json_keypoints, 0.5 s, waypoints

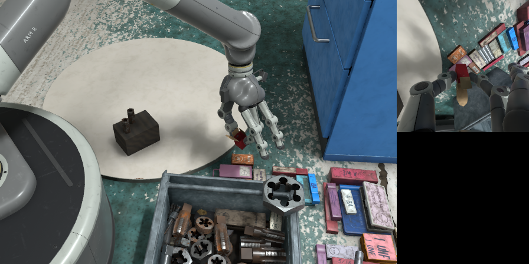R 665 -135 124, -12 -25 -96, 9 -97 24, 23, tips 0 -26 175, 30 105 171, 0 21 177, -30 105 171. Camera 102 -667 929, 43 55 -72, 78 -62 0
{"arm": {"points": [679.4, -105.5, 239.7, 663.2, -114.4, 119.2, 667.2, -156.2, 129.5], "thumb": [0.0, -25.5, 175.3], "index": [30.3, 105.0, 170.9], "middle": [0.0, 21.1, 177.2], "ring": [-30.3, 105.0, 170.9]}}

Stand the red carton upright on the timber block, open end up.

{"arm": {"points": [612.1, 39.5, 260.3, 567.6, 38.4, 148.0, 563.0, 10.7, 153.7], "thumb": [0.0, -23.6, 174.6], "index": [30.3, 104.8, 171.0], "middle": [0.0, 17.0, 176.2], "ring": [-30.3, 104.8, 171.0]}}
